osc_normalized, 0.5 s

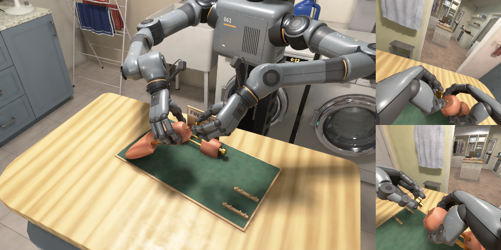R 666 127 165, -18 54 -82, 95 33 1, 49, tips 17 13 124, 26 77 124, 6 80 124, -15 77 121. L 651 185 214, 26 -78 -57, -85 -46 24, 16, tips 16 -30 123, 25 -61 125, 6 -62 124, -14 -43 56. Camera 1146 548 698, -61 -49 -62, -63 78 0

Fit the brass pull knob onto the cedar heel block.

[0.000, 0.000, 0.000, 0.000, 0.000, 0.000, 0.28, 0.000, 0.000, 0.000, 0.000, 0.000, 0.000, 0.000, 0.000, 0.000, 0.000, 0.000, 0.000, 0.010, -0.024, -0.018, 0.000, 0.000, 0.000, 0.98, 0.000, 0.000, 0.000, 0.000, 0.000, 0.000, 0.000, 0.000, 0.000, 0.000, 0.000, 0.000]
